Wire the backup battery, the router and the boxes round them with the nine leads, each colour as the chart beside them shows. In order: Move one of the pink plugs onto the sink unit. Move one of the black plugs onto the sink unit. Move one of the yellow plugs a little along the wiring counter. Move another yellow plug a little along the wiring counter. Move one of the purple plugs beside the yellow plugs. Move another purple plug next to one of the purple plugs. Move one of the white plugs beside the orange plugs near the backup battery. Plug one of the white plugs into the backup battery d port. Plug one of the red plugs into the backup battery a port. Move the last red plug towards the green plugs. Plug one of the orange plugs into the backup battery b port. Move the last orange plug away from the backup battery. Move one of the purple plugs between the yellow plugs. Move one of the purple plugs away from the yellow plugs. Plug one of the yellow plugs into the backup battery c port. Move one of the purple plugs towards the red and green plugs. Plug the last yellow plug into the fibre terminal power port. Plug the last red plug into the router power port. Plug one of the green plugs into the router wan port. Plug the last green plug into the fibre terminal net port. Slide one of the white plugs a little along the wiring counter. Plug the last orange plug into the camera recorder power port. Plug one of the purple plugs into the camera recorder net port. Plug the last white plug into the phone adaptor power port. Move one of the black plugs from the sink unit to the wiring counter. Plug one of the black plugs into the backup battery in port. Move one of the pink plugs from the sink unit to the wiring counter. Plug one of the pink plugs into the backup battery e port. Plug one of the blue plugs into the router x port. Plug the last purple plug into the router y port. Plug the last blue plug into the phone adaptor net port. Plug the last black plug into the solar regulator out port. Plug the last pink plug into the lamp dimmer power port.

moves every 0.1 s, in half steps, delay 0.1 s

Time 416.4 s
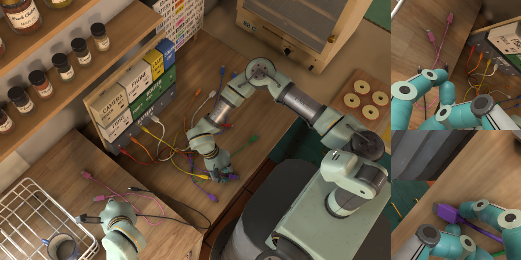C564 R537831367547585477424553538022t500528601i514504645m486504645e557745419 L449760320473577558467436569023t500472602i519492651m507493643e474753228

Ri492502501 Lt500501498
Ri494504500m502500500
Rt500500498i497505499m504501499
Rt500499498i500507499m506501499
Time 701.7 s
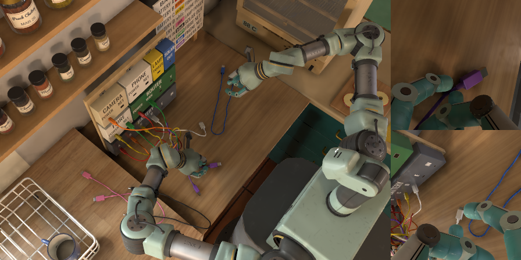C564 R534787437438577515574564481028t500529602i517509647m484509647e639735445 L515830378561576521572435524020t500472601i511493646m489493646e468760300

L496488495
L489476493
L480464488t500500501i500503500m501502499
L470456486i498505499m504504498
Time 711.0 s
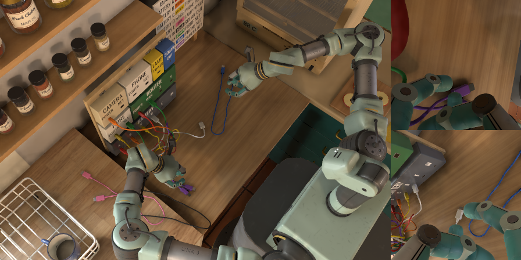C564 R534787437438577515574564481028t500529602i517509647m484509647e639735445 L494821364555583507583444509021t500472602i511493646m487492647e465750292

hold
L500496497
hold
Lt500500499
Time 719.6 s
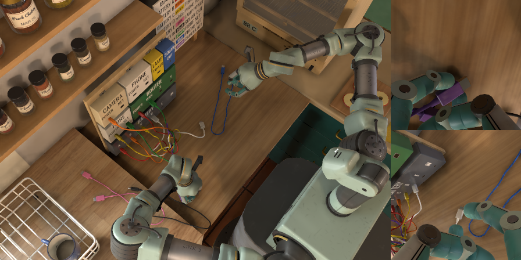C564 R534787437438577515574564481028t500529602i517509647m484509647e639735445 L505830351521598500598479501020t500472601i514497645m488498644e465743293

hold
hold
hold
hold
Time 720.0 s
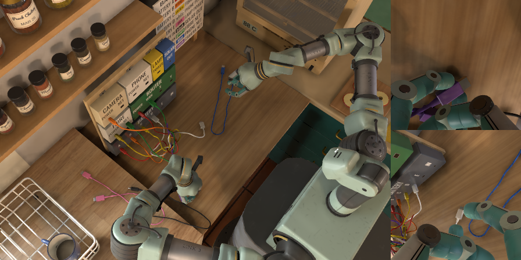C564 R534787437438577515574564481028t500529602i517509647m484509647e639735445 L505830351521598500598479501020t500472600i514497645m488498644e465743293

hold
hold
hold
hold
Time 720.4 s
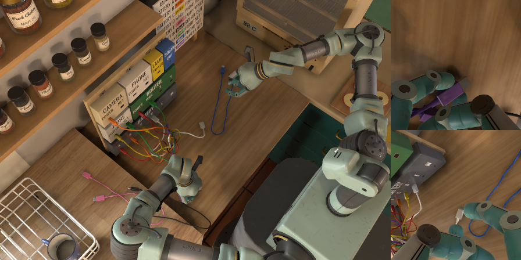C564 R534787437438577515574564481028t500529602i517509647m484509647e639735445 L505830351521598500598479501020t500472600i514497645m488498644e465743293

hold
hold
hold
hold
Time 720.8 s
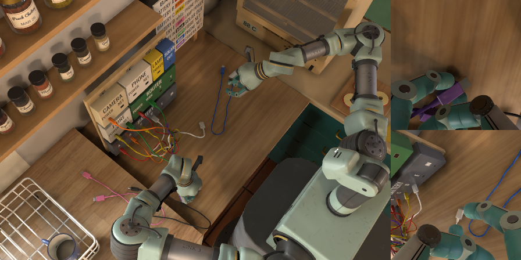C564 R534787437438577515574564481028t500529602i517509647m484509647e639735445 L505830351521598500598479501020t500472601i514497645m488498644e465743293

hold
hold
hold
hold
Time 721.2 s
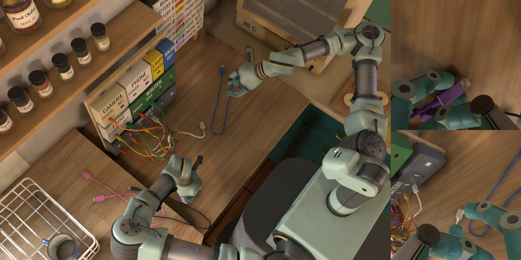C564 R534787437438577515574564481028t500529602i517509647m484509647e639735445 L505830351521598500598479501020t500472600i514497645m488498644e465743293

L502492499
L503484500502502499500
L511476507502506496500
L520472515501512492500
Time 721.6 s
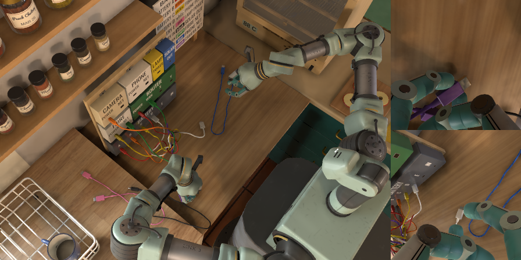C564 R534787437438577515574564481028t500529602i517509647m484509647e639735445 L505828351521598501598479500020t500472601i514497645m488498644e465742293

L535474526500518487500
L546480537499524483500
L552490543497528481500
L550498547497528481500
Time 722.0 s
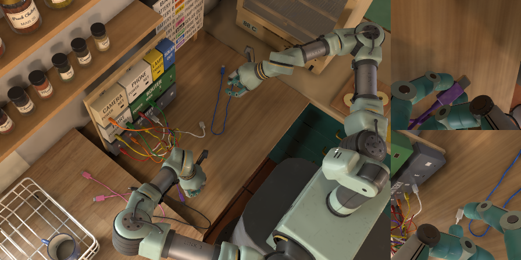C564 R534787437438577516574564481028t500529602i517509647m484509647e639735445 L511825356529596497595471489020t500472600i513495645m488499644e466742299

L544504546496526483500
L539510543497522484500
L531514534498518488500
L522518523499514493500
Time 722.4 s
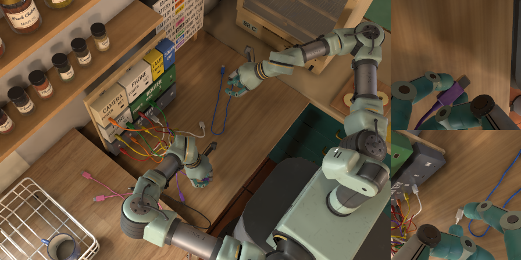C564 R534787437438577515574564481028t500529602i517509647m484509647e639735445 L518826364536593491590462477020t500472600i513495645m488499644e470746309

L512520511
L505516503
hold
hold
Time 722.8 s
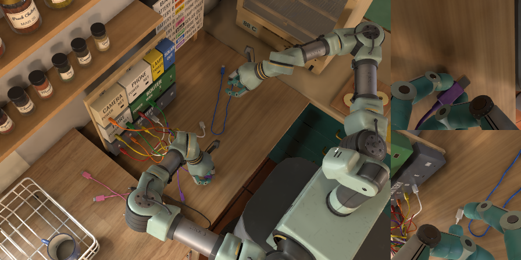C564 R534787437438577515574564481028t500529602i517509647m484509647e639735445 L519829366537592489588461474020t500472601i513495645m488499644e471748312

hold
hold
Li508496499m493496499
Lt500500501i507496499
L500498497i507496499m493496499
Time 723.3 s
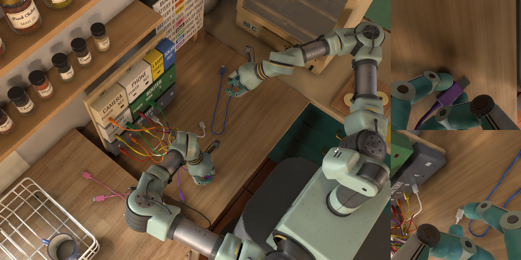C564 R534787437438577515574564481028t500529602i517509647m484509647e639735445 L519830366537592489588461474025t500472601i516493644m485497642e471748312

Lt500500502i507496500m492495499
Li502498501m496495502
Li499499502m499496503
Lm503497503
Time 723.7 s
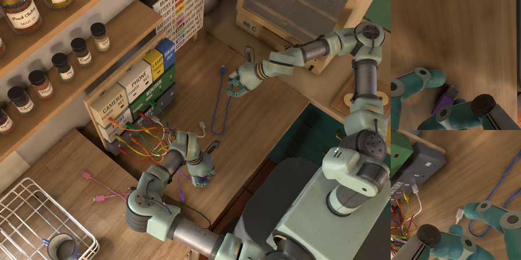C564 R534787437438577515574564481028t500529602i517509647m484509647e639735445 L519830366537592489588461474034t500472602i521490645m478492644e471748312

Li497500502m503498503
hold
Li497499501
Li496498501m501500500
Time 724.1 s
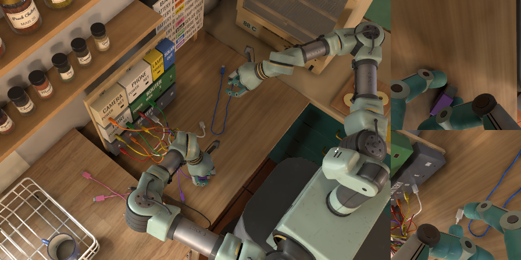C564 R534787437438577515574564481028t500529602i517509647m484509647e639735445 L519830366537592489588461474031t500472603i519491647m481490647e471748312

Li496497500m502500500
Li497496500
Li500496499m501500500
Li503496499
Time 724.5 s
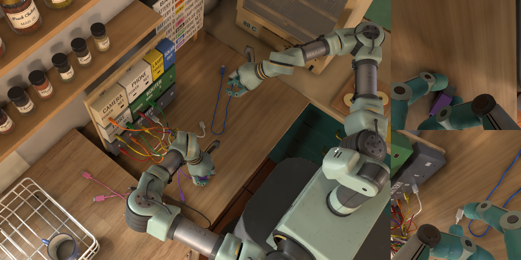C564 R534787437438577515574564481028t500529602i517509647m484509647e639735445 L519830366537592489588461474029t500472603i515489646m482490647e471748312

Li507497499
Li509499500m499500500
L502494499i510502502m498500500
L502488499i507504503m497499500
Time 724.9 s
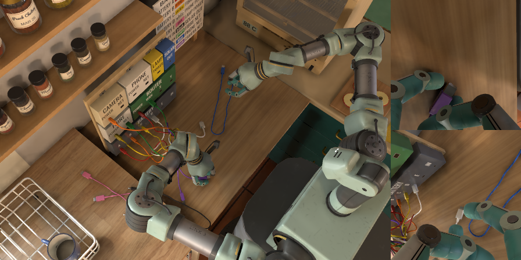C564 R534787437438577515574564481028t500529602i517509647m484509647e639735445 L519830366537592489588461474033t500472603i522488645m482490646e471748312

L499478498500498500500i501506502m498499500
L493470495500494500500i496502501m500499500
L488470495500490500500i493500499m501500500
Li494498499
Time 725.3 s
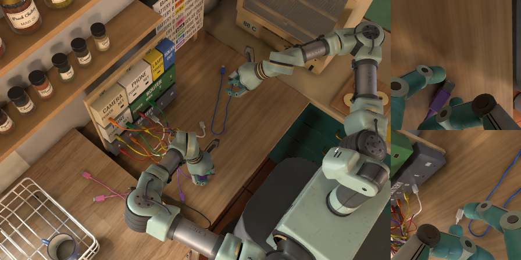C564 R534787437438577515574564481028t500529602i517509647m484509647e639735445 L519826366538592490589461476033t500472603i522491648m481489646e471746311

Li496498499
hold
hold
L495496497500494500500
L485496494500488500500
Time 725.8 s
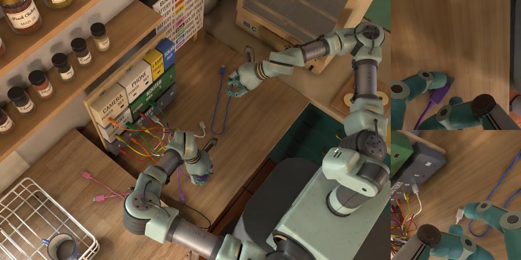C564 R534787437438577515574564481028t500529602i517509647m484509647e639735445 L518825365538592491589461478031t500472603i518489647m481489646e470746310

L468494493500476500500
L454494492500464500500
L451494491500460500500
L457494492500464500500
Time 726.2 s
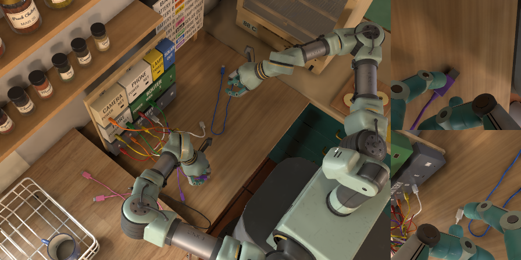C564 R534787437438577515574564481028t500529602i517509647m484509647e639735445 L513824365539592496592461490031t500472603i518489647m481490646e468746304

L471496493500476500500
hold
hold
hold
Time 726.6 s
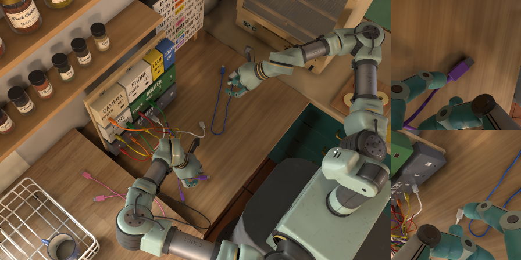C564 R534787437438577515574564481028t500529602i517509647m484509647e639735445 L508824365539592501592461503031t500472603i518489647m481490646e467746300

hold
hold
Li495503500m505503500
hold
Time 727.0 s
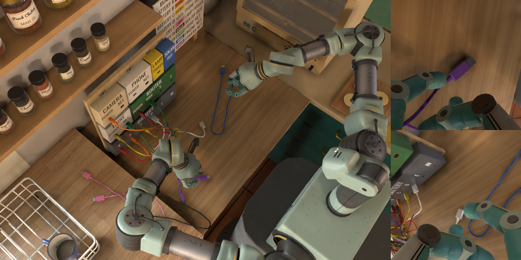C564 R534787437438577515574564481028t500529602i517509647m484509647e639735445 L508824365539592501592461503031t500472603i518489647m481490646e467746300

hold
hold
hold
hold
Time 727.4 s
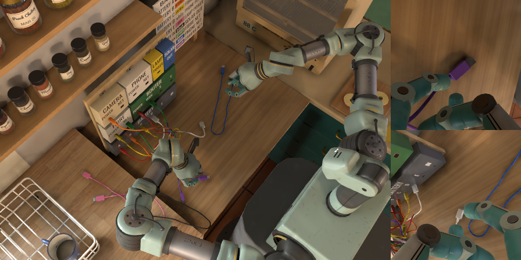C564 R534787437438577515574564481028t500529602i517509647m484509647e639735445 L508824365539592501592461503024t500472603i513492647m486492646e467746300

hold
hold
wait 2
L501502502493496498500
L505508506483494496500
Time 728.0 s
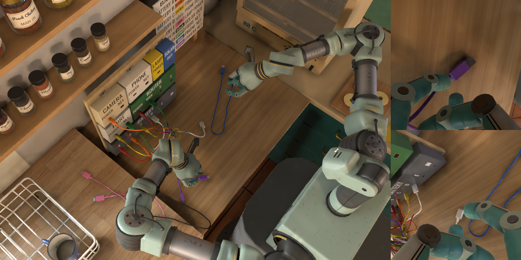C564 R534787437438577515574564481028t500529602i517509647m484509647e639735445 L508824365539592500592461503024t500472603i513492647m486492646e467746300

L508516509475492495500
L508520509474492493500
L508520506481494495500
L507518502
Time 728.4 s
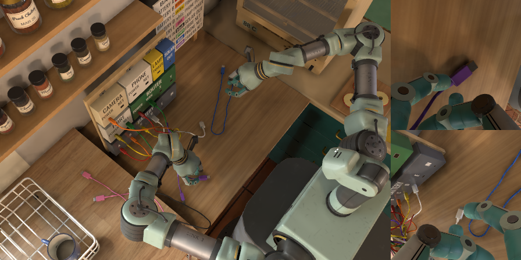C564 R534787437438577515574564481028t500529602i517509647m484509647e639735445 L509827366542590490590459513024t500472603i513492647m486492646e469748308

hold
hold
hold
hold
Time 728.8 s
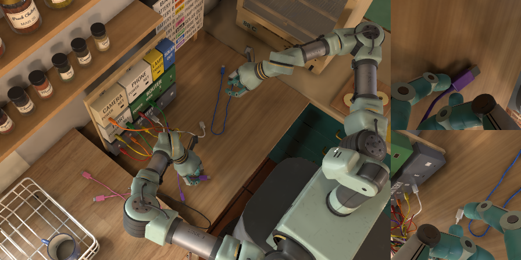C564 R534787437438577515574564481028t500529602i517509647m484509647e639735445 L509829366543590489590459514024t500472603i513492647m486492646e470749309

hold
L499502496509502495500
L496504495515504490500
L495504494517504489500
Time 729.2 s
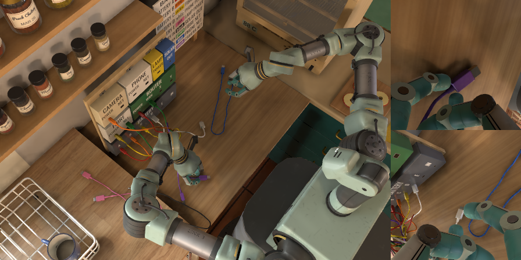C564 R534787437438577515574564481028t500529602i517509647m484509647e639735445 L509829366544589491589457512024t500472603i513492647m486492646e469750307

hold
hold
Li501498500
Li501497501
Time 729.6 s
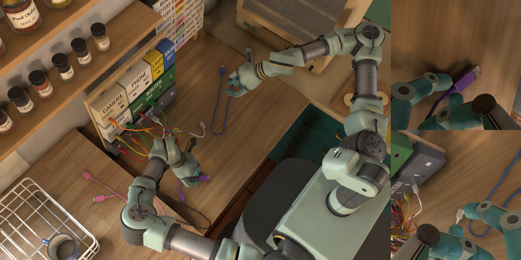C564 R534787437438577515574564481028t500529602i517509647m484509647e639735445 L509830366547588495588453508023t500472603i513493646m486492646e468752305

Li501496501
Li502496502
Li497501501m512507495
Li487507494
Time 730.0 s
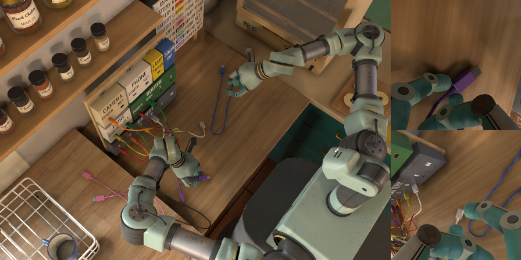C564 R534787437438577515574564481028t500529602i517509647m484509647e639735445 L509830366547588495588453508022t500472603i513493647m488493646e468752305

Lm512506495
Lm512506494
L503498497m514504493
Lt500500498m516503491
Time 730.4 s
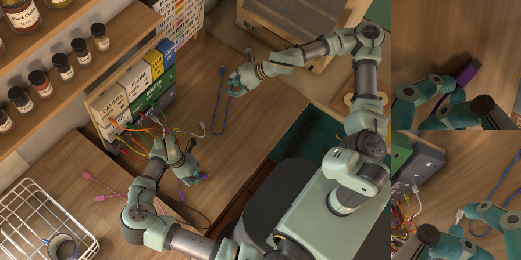C564 R534787437438577515574564481028t500529602i517509647m484509647e639735445 L509830366547588495588453509013t500472603i509497645m494500643e468752305

Lm517500490
Lm518498490
Lm519498489
hold
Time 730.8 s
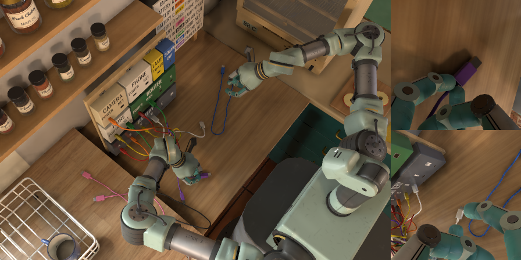C564 R534787437438577515574564481028t500529602i517509647m484509647e639735445 L509830366547588495588453509013t500472602i511497646m497499643e468752305

hold
hold
hold
hold
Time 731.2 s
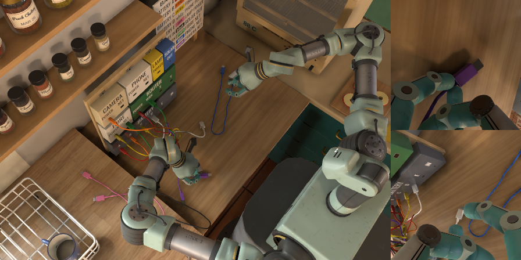C564 R534787437438577515574564481028t500529602i517509647m484509647e639735445 L509830366547588495588453509014t500472601i512497646m498497643e468752305

L500490497
L500482497
L499466498501496502500
L500452500501492502500
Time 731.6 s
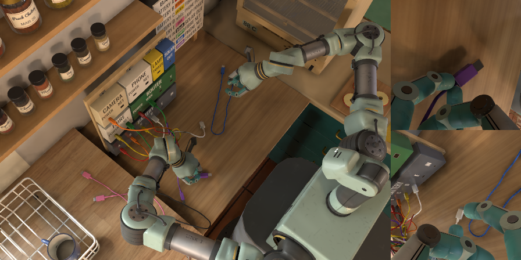C564 R534787437438577515574564481028t500529602i517509647m484509647e639735445 L509828366547588495588453509014t500472601i512497646m498497643e468751304

L504440502504482505500
L508438504505474506500
L507446505505472506500
L507458502504476505500
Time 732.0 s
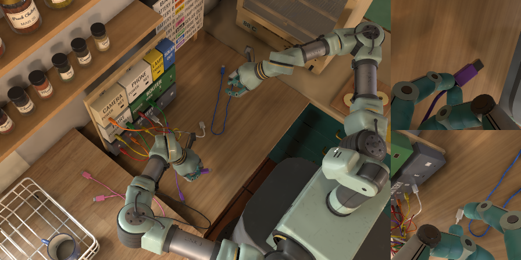C564 R534787437438577515574564481028t500529602i517509647m484509647e639735445 L510819367545589502588456518014t500472601i512497646m498497643e467746301

L504474502
hold
hold
hold
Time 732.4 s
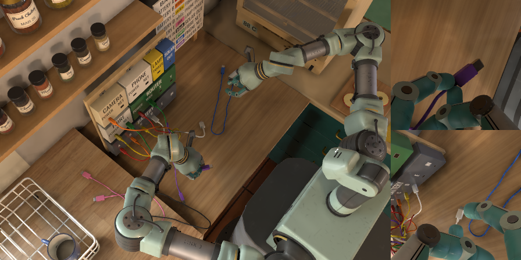C564 R534787437438577515574564481028t500529602i517509647m484509647e639735445 L510816368544590506587456523014t500472601i512497646m498497643e466744299

hold
hold
L500492497500494500500
L502484499502488499500
L502470499503476500500
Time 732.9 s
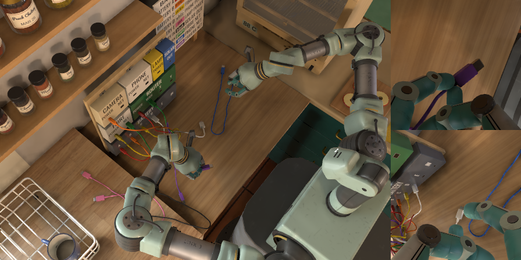C564 R534787437438577515574564481028t500529602i517509647m484509647e639735445 L510815368544590507586456525014t500472601i512497646m498497643e466744299

L503458500504466499500
L503448500504458499500
L503442500504454499500
L501442502506452500500
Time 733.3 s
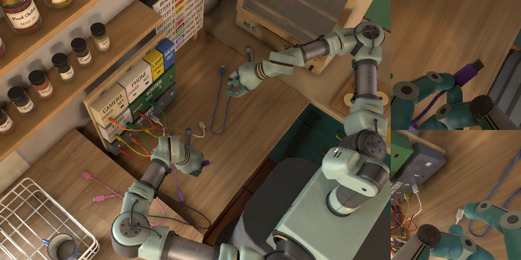C564 R534787437438577515574564481028t500529602i517509647m484509647e639735445 L510809369541589517579455541014t500472601i512497646m498497643e465741293

L498442501506452500500
L497442503506450500500e497466469
L494444502506450500500e498464470
L490444503506450500500
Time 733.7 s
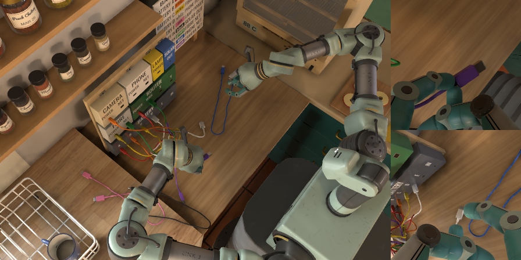C564 R534787437438577515574564481028t500529602i517509647m484509647e639735445 L510799370535589531566454560014t500472601i513497646m498497642e464735287

L485448504506450500500
L481450505506450500500
L478450505505450503500
L474452506505450503500
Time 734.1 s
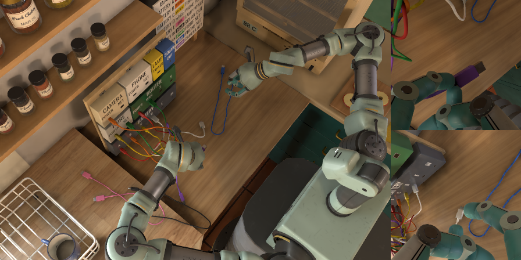C564 R534787437438577515574564481028t500529602i517509647m484509647e639735445 L506792372524588541547452574014t500472601i513497646m498497642e464730283

L472452508504450505500
L468454509504450505500
L468456509504452505500
L467458507504452505500
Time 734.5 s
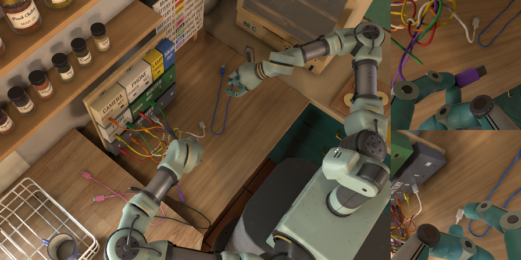C564 R534787437438577515574564481028t500529602i517509647m484509647e639735445 L501784373510587548527451583014t500472601i513498646m499496642e465725282

L468460506504456505500
L473466505503464503500
L480474504503474503500
L488484502501484502500
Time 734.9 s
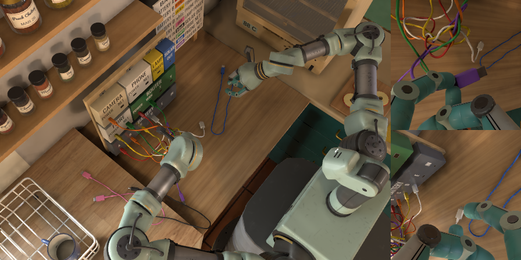C564 R534787437438577515574564481028t500529602i517509647m484509647e639735445 L496779375498587550509450586014t500472601i513498646m499496642e466721282

hold
hold
hold
hold
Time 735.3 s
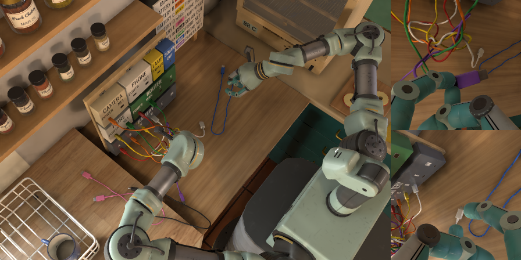C564 R534787437438577515574564481028t500529602i517509647m484509647e639735445 L495778375496586550506450586015t500472601i513498646m500495642e467720283

hold
L496494498500496500500e504492505
L488488502500490500500
L475478508500478500500
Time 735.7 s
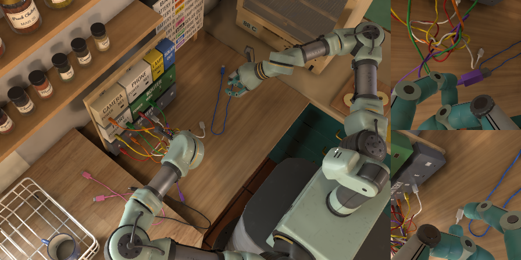C564 R534787437438577515574564481028t500529602i517509647m484509647e639735445 L495778375495586550505450587015t500472601i511500645m504494640e467719283

L462468514500470500500t500500501
L460466515500468500500
hold
L487486503501488502500t500500498
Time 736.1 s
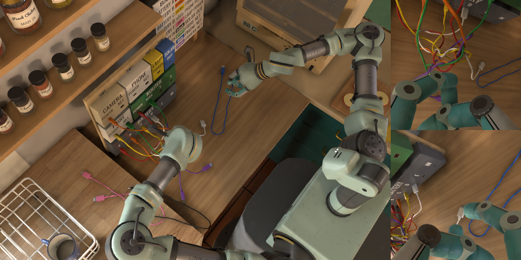C564 R534787437438577515574564481028t500529602i517509647m484509647e639735445 L489774378488587548491450586015t500472602i512500645m504494639e468716285

hold
hold
hold
hold
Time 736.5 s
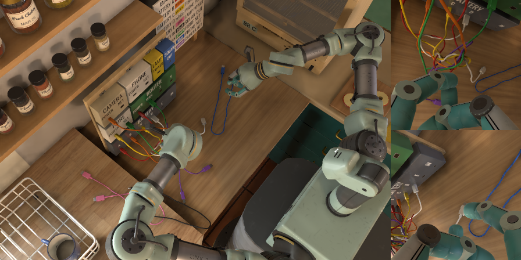C564 R534787437438577515574564481028t500529602i517509647m484509647e639735445 L488773378486586549490450586015t500472600i512500645m504494639e468715285

hold
Lt500500501
Lt500500502
Lt500500502
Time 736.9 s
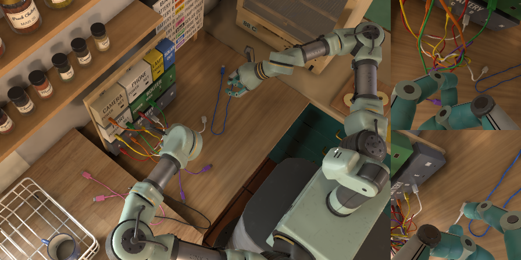C564 R534787437438577515574564481028t500529602i517509647m484509647e639735445 L488773378486586549490450586015t500472601i512500645m504494639e468715285

hold
Lt500500498
hold
Li500493502m484499507
hold
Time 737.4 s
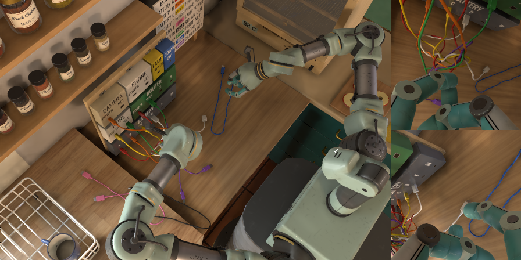C564 R534787437438577515574564481028t500529602i517509647m484509647e639735445 L488773378486586549490450586015t500472600i512500645m504494639e468715285

hold
Lt500500501
hold
Lt500500502
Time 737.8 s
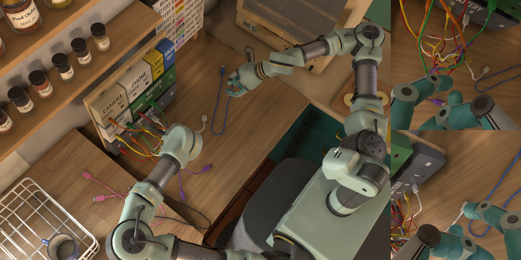C564 R534787437438577515574564481028t500529602i517509647m484509647e639735445 L488773378486586549490450586020t500472601i511494647m489493646e468715285

Lt500500502
hold
Lt500500498
hold
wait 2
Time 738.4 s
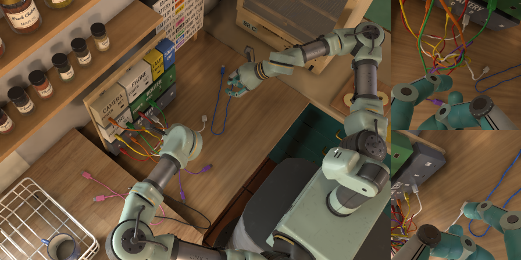C564 R534787437438577515574564481028t500529602i517509647m484509647e639735445 L488773378486586549490450586020t500472600i511494647m489493646e468715285

hold
L506502495500504500500t500500501
L512508493499510498500
L524518488499522498500t500500502
L534526485499532496500t500500502
